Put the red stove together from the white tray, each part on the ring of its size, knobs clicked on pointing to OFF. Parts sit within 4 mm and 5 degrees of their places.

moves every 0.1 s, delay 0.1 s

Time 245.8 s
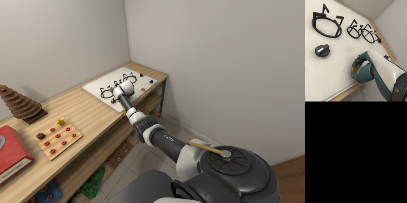C545 R459650403500600500480500598016t515531624i524561625m507562625r491540561l479540555e500605308 E464541

R500456499r500500497l500500498
R500446500500497500500
R499442501500493500500
R499447507500489500500r499501499l500501499
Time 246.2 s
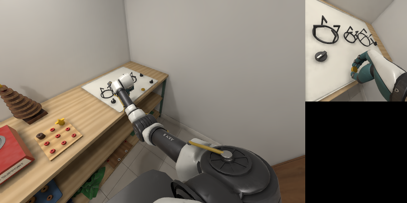C545 R459636404500600501479500598016t515531624i524561625m507562625r491540558l479540553e499603309 E464541

R497455515500488500500
R498470516499491500500
R499484510r500501499l500501499
hold
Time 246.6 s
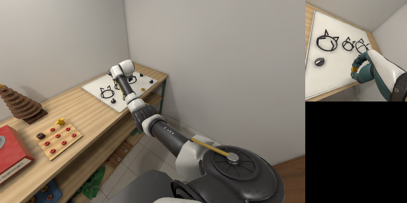C545 R458621408500600500467500594016t515531624i524561625m507562625r490541557l478541552e498593316 E464541

R500498498
Rr500502499
hold
hold
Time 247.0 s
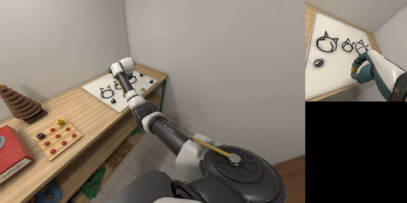C545 R458619409500600500465500594016t515531624i524561625m507562625r490542556l478542551e498592316 E464541

B500501502
B501505509
B503510520
B504515532
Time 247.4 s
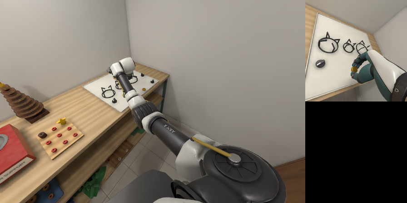C545 R457619409500600500465500594016t515531624i524561625m507562625r490543556l478542551e499592316 E464541

B505520542
B506526551
B507530559
B508533566
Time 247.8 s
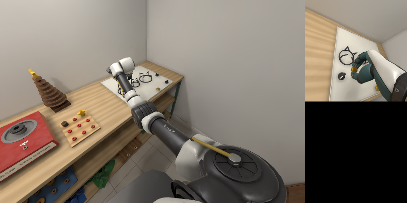C545 R457619409500600500465500594016t515531624i524561625m507562625r490543556l478542551e497592316 E464541

B508536573
R501498499 B508539579
B508540581
B508541583
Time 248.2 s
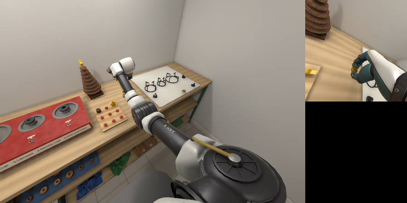C545 R458619409500600500465501594016t515531624i524561625m507562625r490543556l478542551e503592317 E464541

B508541583
B508540582
B509539580
B508537575
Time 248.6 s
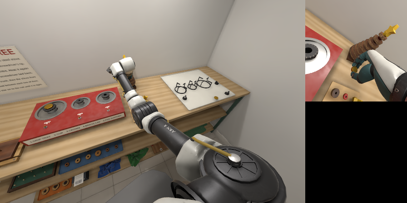C545 R458619409500600500465500594016t515531624i524561625m507562625r490543556l478542551e503592317 E464541

B508534569
B507531562
B506526554
B505522546
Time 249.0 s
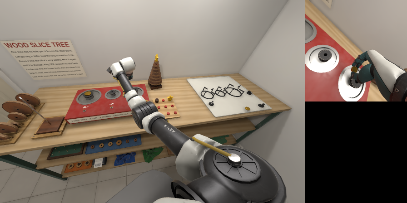C545 R458619409500600500465500594016t515531624i524561625m507562625r490543556l478542551e503592317 E464541

B504517536
B503512525
Rt502511497m499493497 B502507514
hold
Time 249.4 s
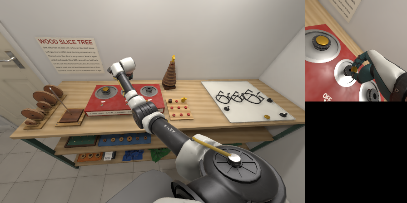C545 R459619409501600500465500594016t515531624i524561625m507562625r490543556l478542551e500592317 E464541

hold
hold
hold
hold
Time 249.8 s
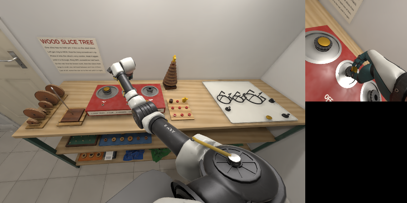C545 R458619409500600500465500594016t516530624i524561625m506561625r490543556l478542551e498592316 E464541

hold
hold
Rt500511497m500495498
hold
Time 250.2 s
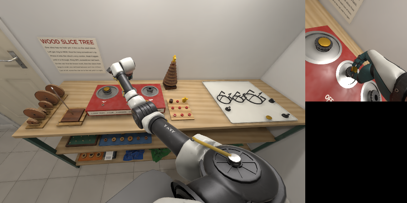C545 R458619409500600500465500594016t516530624i524561625m506561625r490543556l478542551e498592316 E464541

hold
hold
R502502501
R505506503
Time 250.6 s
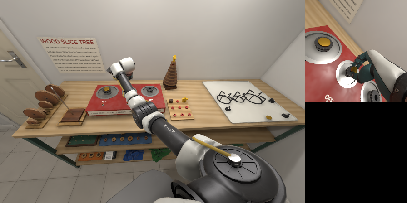C545 R458619409500600500465500594016t516530624i524561625m506561625r490543556l478542551e498592316 E464541

R507512504
R506515504
R504512502
Rt499511497
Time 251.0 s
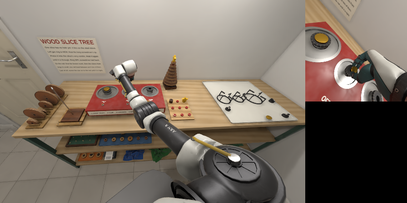C545 R460624411500600500465500594016t516530624i524561625m506561625r490543556l478542551e500592317 E464541

hold
hold
hold
hold
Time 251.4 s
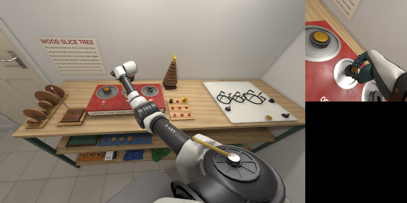C545 R460625412500600500465500594016t515530624i524561625m506562625r490543556l478542551e500593317 E464541

R499502498
R499505498
R499508498
R500506499
hold
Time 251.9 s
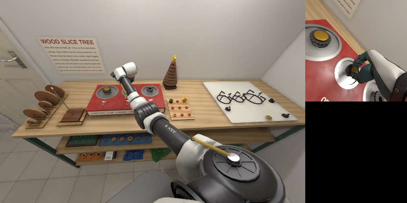C545 R460627411500600500465500594016t515530624i524561625m506562625r490543556l478542551e500593317 E464541

hold
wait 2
Rt501508498i499496499m500496498
Rt500503500i500499500m500498500
Rt500499500i500501500m500501500
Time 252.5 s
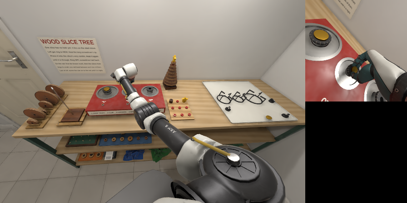C545 R460628412500600500465500594016t515530624i524561625m506562625r490543556l478542551e500593317 E464541

Rt500497500i500503500m500503500
R500500498t500495500i500505500m500505500
Rt500490500i500512500m500511500r500498504l500498504
Rt500492500i500513500l500499503
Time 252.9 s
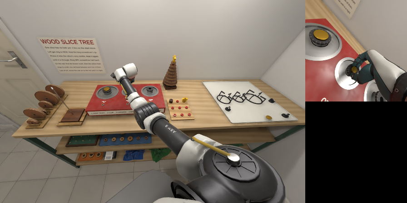C545 R460628412500600500465500594024t515526624i524564625m506566625r490543556l478542551e500593317 E464541

Rt500496500i500512500m500508500r500498507l501498505
Ri499507500m501504500l500500503
Ri499500500r500500504l500500503
R500496498i500496500r500500502l500500502
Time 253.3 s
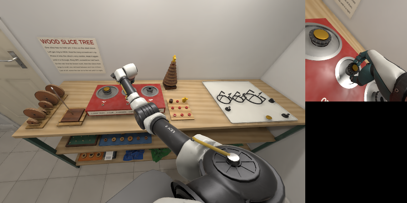C545 R460629412500600500465500594041t515520624i523578625m506574625r490540563l478540556e500594317 E464541

R500487498500501500500r500500502
R504476499500502500500i501497500m500500501l501500501
R520472501500507500500m500498500r500500501l501500501
R539477503500513500500
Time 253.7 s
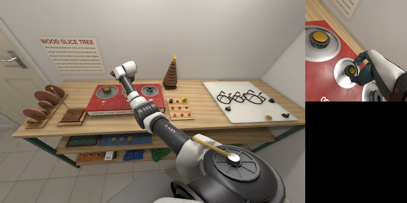C545 R461624412500600500466500594039t515520624i524573625m507575625r490540565l479540558e500593317 E464541

R552488504500518500500l500499501
R553494504500520500500
R551498503500520500500
R548498503500520499500
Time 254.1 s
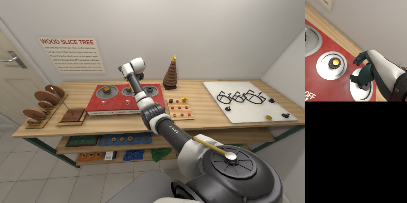C545 R479620414500600500489500599038t515520624i524573625m507574625r490540566l479539559e507597318 E464541

R546498503500520499500
R545498503500521500500
R546498503500521500500
R548499503500521500500
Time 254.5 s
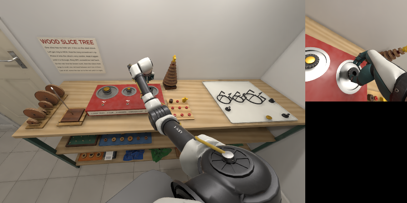C545 R497620416500600500516500599038t515520624i524573625m507574625r490540566l479539559e515600320 E464541

R550498504500520499500
R553499504500519499500
R552498504500517499500
R547499503500513500500
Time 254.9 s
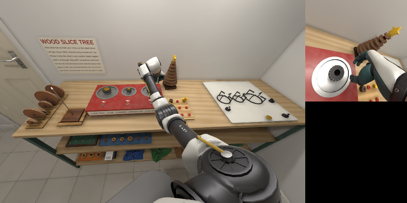C545 R516620418500600500540500591038t515520624i524573625m507574625r490540566l479539559e524601322 E464541

R530498501500508500500
R513498499
hold
hold
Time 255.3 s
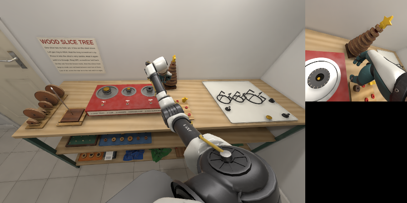C545 R526620419500600500549501587038t515520624i524573625m507574625r490540566l479539559e530601323 E464541

hold
hold
B500498498
B499494491
R501498499 B497487482
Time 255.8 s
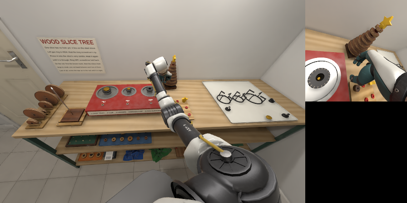C545 R526620419500600500549500587038t515520624i524573625m507574625r490540566l479539559e530601323 E464541

B496480471
B494472462
B493467454
B491462447
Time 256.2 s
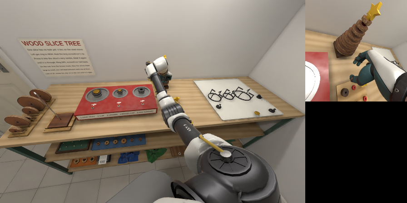C545 R527620419500600500549500587038t515520624i524573625m507574625r490540566l479539559e535600324 E464541

B490458440
B489454434
B489452432
B488450430
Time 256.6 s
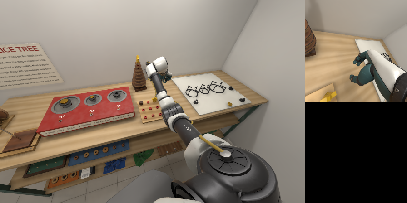C545 R527620419500600500549500587038t515520624i524573625m507574625r490540566l479539559e531601323 E464541

B487449428
B488450428
B488451430
B489455435
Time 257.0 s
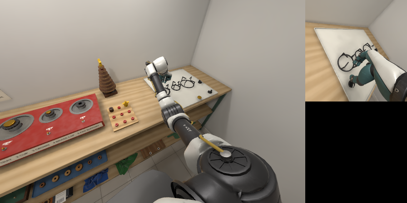C545 R527620418500600499549501587038t515520624i524573625m507574625r490540566l479539559e531601323 E464541

B490458440
B491462446
B493467453
B494473462
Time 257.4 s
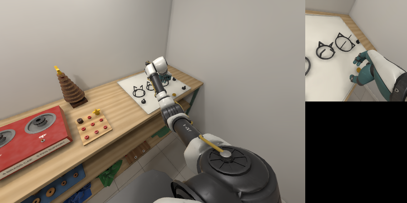C545 R526620418500600499549500587038t515520624i524573625m507574625r490540566l479539559e530601323 E464541

B496480471
B497487481
B499494491
hold
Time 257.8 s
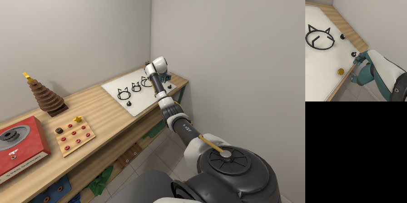C545 R525620418500600499549501587038t515520624i524573625m507574625r490540566l479539559e529601323 E464541

hold
hold
hold
hold
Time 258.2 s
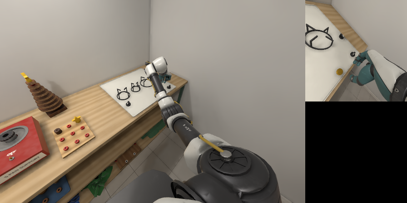C545 R526620419500600500549500587038t515520624i524573625m507574625r490540566l479539559e530600323 E464541

hold
hold
hold
R496516500t500495500i500505500m500504500
